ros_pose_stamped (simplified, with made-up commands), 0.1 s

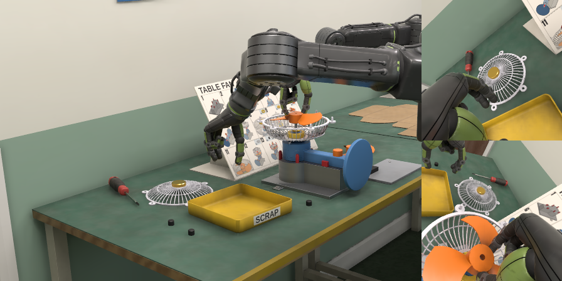R 522 -5 198, -7 9 -99, 72 70 1, 17, tips 15 24 124, 15 66 125, 7 44 65, -10 42 57, -22 41 52. L 529 274 135, 0 -1 -100, -100 -1 0, 54, tips 15 -12 124, 24 -81 125, 6 -81 125, -10 -41 66, -21 -39 59. Base. Camera -454 1348 557, 67 -70 -25, -73 -68 -5
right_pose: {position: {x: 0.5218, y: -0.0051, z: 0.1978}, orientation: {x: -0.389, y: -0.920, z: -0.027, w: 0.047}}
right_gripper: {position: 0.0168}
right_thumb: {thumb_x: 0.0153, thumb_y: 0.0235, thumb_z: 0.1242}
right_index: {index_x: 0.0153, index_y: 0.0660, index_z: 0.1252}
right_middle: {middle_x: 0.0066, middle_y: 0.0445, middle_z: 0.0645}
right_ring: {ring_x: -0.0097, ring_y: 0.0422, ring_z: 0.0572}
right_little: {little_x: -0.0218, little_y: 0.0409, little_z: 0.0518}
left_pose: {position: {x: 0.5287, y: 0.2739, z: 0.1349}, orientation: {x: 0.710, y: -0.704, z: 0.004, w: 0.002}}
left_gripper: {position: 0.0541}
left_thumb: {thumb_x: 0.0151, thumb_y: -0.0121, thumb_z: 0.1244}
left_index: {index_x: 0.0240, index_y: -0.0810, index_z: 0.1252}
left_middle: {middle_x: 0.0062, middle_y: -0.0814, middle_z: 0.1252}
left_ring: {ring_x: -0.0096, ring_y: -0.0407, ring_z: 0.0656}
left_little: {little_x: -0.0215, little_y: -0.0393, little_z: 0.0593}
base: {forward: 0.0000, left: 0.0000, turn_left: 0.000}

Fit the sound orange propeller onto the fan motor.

right_pose: {position: {x: 0.5217, y: -0.0048, z: 0.1942}, orientation: {x: -0.389, y: -0.920, z: -0.027, w: 0.047}}
right_gripper: {position: 0.0019}
right_thumb: {thumb_x: 0.0158, thumb_y: 0.0309, thumb_z: 0.1232}
right_index: {index_x: 0.0164, index_y: 0.0586, index_z: 0.1243}
right_middle: {middle_x: 0.0066, middle_y: 0.0446, middle_z: 0.0647}
right_ring: {ring_x: -0.0098, ring_y: 0.0422, ring_z: 0.0571}
right_little: {little_x: -0.0212, little_y: 0.0414, little_z: 0.0514}
left_pose: {position: {x: 0.5286, y: 0.2738, z: 0.1350}, orientation: {x: 0.710, y: -0.704, z: 0.004, w: 0.001}}
left_gripper: {position: 0.0542}
left_thumb: {thumb_x: 0.0152, thumb_y: -0.0115, thumb_z: 0.1243}
left_index: {index_x: 0.0242, index_y: -0.0818, index_z: 0.1252}
left_middle: {middle_x: 0.0062, middle_y: -0.0812, middle_z: 0.1252}
left_ring: {ring_x: -0.0096, ring_y: -0.0407, ring_z: 0.0655}
left_little: {little_x: -0.0214, little_y: -0.0391, little_z: 0.0593}
